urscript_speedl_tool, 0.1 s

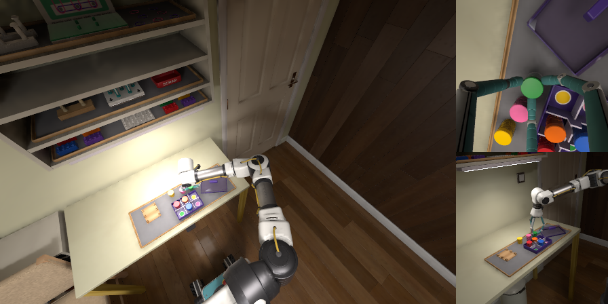R -244 1067 533, -10 99 12, 32 15 -94, 32, tips 0 -22 199, 21 11 199, -19 10 199. Camera 1112, 0 80 60, 100 0 0

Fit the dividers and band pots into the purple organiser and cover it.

speedl(in_tool([-0.002, -0.002, -0.019, 0.00, 0.00, 0.00]), a=5)
rq_move(231)
set_thumb([0.000, 0.000, 0.000])
set_index([0.000, 0.000, 0.000])
set_middle([0.000, 0.000, 0.000])
